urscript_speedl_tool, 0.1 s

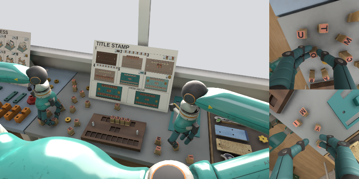R 174 568 404, -1 100 0, 84 0 54, 27, tips 0 -23 146, 12 22 147, -12 22 147. L -356 621 559, 0 100 0, 52 0 86, 12, tips 0 14 145, 12 -13 145, -12 -15 146. Base. Camera 1451, 1 63 78, 100 -1 0

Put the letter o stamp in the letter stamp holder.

speedl(in_tool([-0.109, 0.080, 0.061, -0.02, -0.01, 0.94]), a=5) # right
rq_move(199) # right
set_thumb([0.000, 0.000, 0.000]) # right
set_index([0.000, 0.000, 0.000]) # right
set_middle([0.000, 0.000, 0.000]) # right
speedl(in_tool([0.000, 0.000, 0.000, 0.00, 0.00, 0.00]), a=5) # left
rq_move(255) # left
set_thumb([0.000, 0.011, 0.006]) # left
set_index([0.000, 0.000, 0.000]) # left
set_middle([0.000, -0.010, 0.005]) # left
set_base([0.000, 0.000, 0.00])
